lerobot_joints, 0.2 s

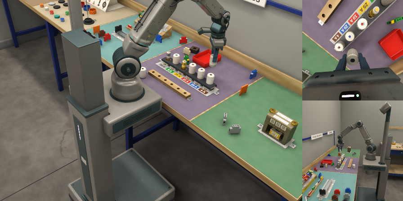R joints 29 28 22 105 -13 49 -142, 543 -100 160, 1 0 -100, 62 79 0, 36. Torso joints 531. Base. Camera -620 -948 968, 52 59 -62, 77 -64 3
{"j1.pos": 28.9, "j2.pos": 28.0, "j3.pos": 22.1, "j4.pos": 104.7, "j5.pos": -13.4, "j6.pos": 49.4, "j7.pos": -142.3, "grip.pos": 33, "t1.pos": 531.1, "forward.pos": 0.0, "left.pos": 0.0, "turn_left.pos": 0.0}

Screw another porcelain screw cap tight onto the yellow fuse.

{"j1.pos": 27.2, "j2.pos": 25.2, "j3.pos": 27.8, "j4.pos": 110.4, "j5.pos": -15.5, "j6.pos": 47.5, "j7.pos": -151.1, "grip.pos": 24, "t1.pos": 531.2, "forward.pos": 0.0, "left.pos": 0.0, "turn_left.pos": 0.0}
